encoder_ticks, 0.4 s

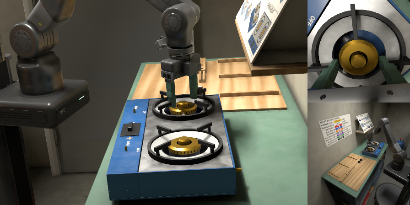R joints 5 47 79 0 54 22, 598 -112 931, -1 0 -100, 45 89 -1, 74. Torso joints 499. Base. Camera 1037 -1394 1416, -36 87 -34, 93 35 -8
2103,2588,2942,2044,2667,2303,74,499,0,0,2048

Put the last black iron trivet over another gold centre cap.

2103,2592,2943,2044,2661,2303,110,500,0,0,2048
